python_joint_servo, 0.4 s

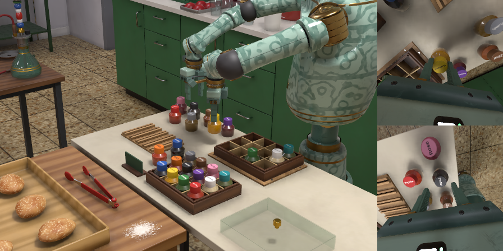R joints 78 24 -100 72 105 -83 -63, 516 -150 106, -1 0 -100, -67 -75 0, 54. L joints 74 22 -100 97 96 -90 105, 405 66 110, 0 0 -100, 0 -100 0, 33. Torso joints 424. Base. Camera 169 1928 916, 16 -90 -41, -98 -17 0
right.servo_j([1.357, 0.416, -1.752, 1.260, 1.830, -1.450, -1.101])
right.gripper.move(0.054)
left.servo_j([1.289, 0.386, -1.739, 1.688, 1.673, -1.574, 1.840])
left.gripper.move(0.033)
torso.move(0.424)
base.move(0.000, 0.000, 0.000)

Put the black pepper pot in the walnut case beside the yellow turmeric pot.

right.servo_j([1.357, 0.416, -1.753, 1.261, 1.829, -1.450, -1.100])
left.servo_j([1.345, 0.648, -1.778, 2.050, 1.669, -1.613, 1.949])
left.gripper.move(0.023)
